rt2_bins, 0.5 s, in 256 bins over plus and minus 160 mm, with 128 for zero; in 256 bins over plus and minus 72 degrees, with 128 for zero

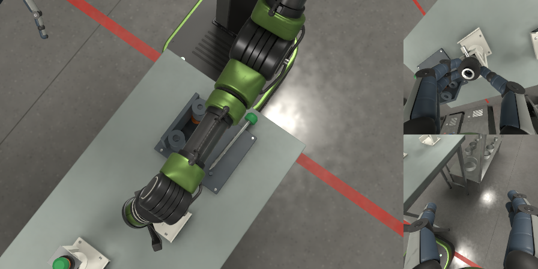R 547 -338 141, 70 36 -61, 47 -88 2, 126, tips 0 -75 146, 12 74 147, -12 74 147. L 698 240 173, -12 9 -99, 78 -60 -15, 31, tips 0 23 144, 12 -24 146, -12 -24 146. Base. Camera 690 358 1309, -17 -12 -98, -59 81 0

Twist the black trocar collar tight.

0 128 128 128 128 128 128 0 128 128 128 128 128 128 128 128 128 126 128 128 128 128 23 223 128 128 128 128 128 128 128 128 128 128 128 128
